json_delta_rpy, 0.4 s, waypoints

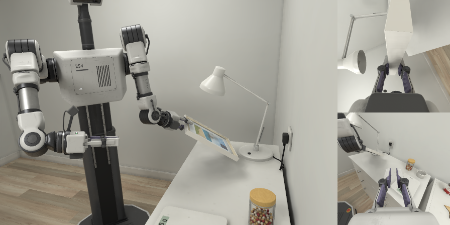R 674 -34 1153, 11 98 -16, 98 -8 16, 14. L 455 343 1070, -20 89 -41, -23 -45 -86, 18. Camera 1375 -152 1435, -88 39 -28, 41 91 -5

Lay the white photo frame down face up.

{"right": {"position": {"x": -0.1, "y": -0.1, "z": 0.0}, "rotation": {"roll": 0.1, "pitch": 0.0, "yaw": 0.0}}, "left": {"position": {"x": -41.6, "y": 18.2, "z": -51.2}, "rotation": {"roll": 14.8, "pitch": -5.3, "yaw": -12.2}, "grip": 0.00}}
